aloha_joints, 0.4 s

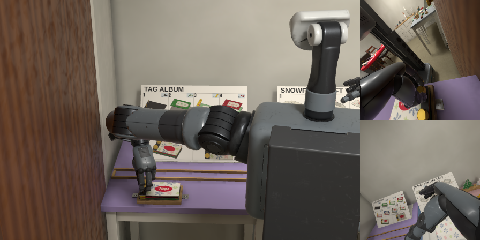R joints 17 45 7 127 -111 69 -113, 490 -92 1212, 12 86 -50, 99 -15 -1, 96, tips 17 -13 122, 29 106 123, 6 107 125, -18 107 121. L joints 32 78 -59 53 -72 99 13, 388 537 860, 0 3 -100, 81 59 2, 16, tips 16 -30 123, 25 -63 124, 6 -64 125, -14 -42 56. Torso joints 702. Base. Camera -1015 39 1787, 88 23 -42, 25 -97 -1
[0.566, 1.361, -1.022, 0.918, -1.256, 1.727, 0.223, 0.17, 0.016, -0.030, 0.123, 0.025, -0.063, 0.124, 0.006, -0.064, 0.125, -0.014, -0.042, 0.056, 0.303, 0.786, 0.131, 2.223, -1.933, 1.198, -1.964, 1.00, 0.017, -0.013, 0.122, 0.029, 0.106, 0.123, 0.006, 0.107, 0.125, -0.018, 0.107, 0.121, 0.702, 0.000, 0.000, 0.000]

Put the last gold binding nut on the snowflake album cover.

[0.564, 1.349, -1.025, 0.903, -1.259, 1.719, 0.211, 0.02, 0.017, -0.043, 0.120, 0.024, -0.057, 0.122, 0.006, -0.057, 0.121, -0.013, -0.042, 0.056, 0.303, 0.786, 0.131, 2.223, -1.933, 1.198, -1.964, 1.00, 0.017, -0.013, 0.122, 0.029, 0.106, 0.124, 0.006, 0.107, 0.125, -0.018, 0.107, 0.121, 0.702, 0.000, 0.000, 0.000]
